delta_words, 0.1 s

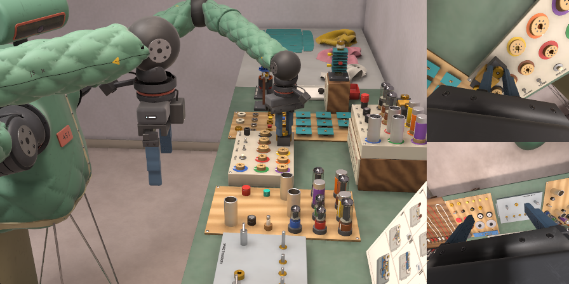R -104 446 879, 0 100 0, 7 0 100, 110. L 196 712 1590, 0 100 1, -92 0 -39, 22. Base. Camera 793, -1 42 91, 100 3 0

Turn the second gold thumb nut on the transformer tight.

R right 0 L up 1 cw 28 close 22 B500500500
